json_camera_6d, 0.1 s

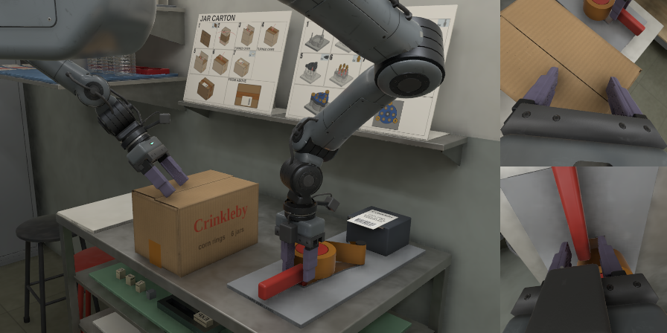R 102 219 1029, 0 96 27, -70 -19 68, 47. L -178 43 1151, 65 75 6, -21 26 -94, 80. Base. Camera 525, 1 -97 -26
{"right": {"position": [0.102, 0.219, 1.029], "rotation": [-0.711, 0.190, -0.677, -0.704, -0.189, 0.685], "gripper": 0.047}, "left": {"position": [-0.178, 0.043, 1.151], "rotation": [0.729, -0.604, -0.323, -0.206, 0.256, -0.944], "gripper": 0.080}, "base": [0.000, 0.000, 0.000]}

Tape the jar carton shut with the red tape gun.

{"right": {"position": [0.102, 0.237, 1.032], "rotation": [-0.709, 0.179, -0.682, -0.705, -0.190, 0.684], "gripper": 0.047}, "left": {"position": [-0.179, 0.049, 1.150], "rotation": [0.734, -0.600, -0.320, -0.206, 0.252, -0.946], "gripper": 0.080}, "base": [0.000, 0.000, 0.000]}
